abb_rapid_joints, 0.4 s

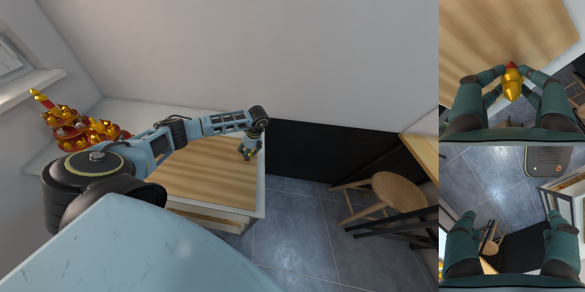R joints 137 103 -113 134 -80 113 126, 300 -369 1061, 0 0 -100, 0 100 0, 112, tips 19 -66 131, 19 66 131, -19 66 131, -19 -66 131. L joints 53 30 -62 80 -122 91 21, 523 168 822, 0 0 -100, 94 -34 0, 18, tips 19 17 131, 19 -17 130, -19 -17 131, -19 17 131. Torso joints 703. Base. Head 36 52. Camera 114 43 1396, 50 36 -79, 59 -81 0
T_ROB_R: MoveAbsJ [136.7,102.6,-112.6,134.5,-79.9,112.6,126.0], vmax, fine, tool0;
T_ROB_R: g_MoveTo 111.7;
T_ROB_R: Set_thumb [18.6,-65.9,131.1];
T_ROB_R: Set_index [18.6,65.8,131.2];
T_ROB_R: Set_middle [-18.6,65.8,131.2];
T_ROB_R: Set_ring [-18.6,-65.8,131.2];
T_ROB_L: MoveAbsJ [53.3,30.4,-62.1,80.1,-121.9,90.8,21.5], vmax, fine, tool0;
T_ROB_L: g_MoveTo 17.9;
T_ROB_L: Set_thumb [18.6,17.2,130.6];
T_ROB_L: Set_index [18.6,-16.9,130.4];
T_ROB_L: Set_middle [-18.6,-17.4,130.6];
T_ROB_L: Set_ring [-18.6,17.5,130.6];
Set_torso [703.2];
Set_base [0.0,0.0,0.0];
Set_head [35.9,52.0];

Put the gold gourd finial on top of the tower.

T_ROB_R: MoveAbsJ [136.7,102.6,-112.5,134.6,-79.9,112.6,126.0], vmax, fine, tool0;
T_ROB_R: Set_thumb [18.6,-65.8,131.2];
T_ROB_R: Set_index [18.6,65.7,131.2];
T_ROB_R: Set_middle [-18.6,65.7,131.2];
T_ROB_R: Set_ring [-18.6,-65.7,131.2];
T_ROB_L: MoveAbsJ [53.1,39.9,-58.6,92.2,-117.5,95.8,22.9], vmax, fine, tool0;
T_ROB_L: g_MoveTo 3.2;
T_ROB_L: Set_thumb [18.5,15.3,130.1];
T_ROB_L: Set_index [18.6,-13.7,129.2];
T_ROB_L: Set_middle [-18.6,-13.9,129.3];
T_ROB_L: Set_ring [-18.6,14.0,129.2];
Set_head [35.8,52.0];
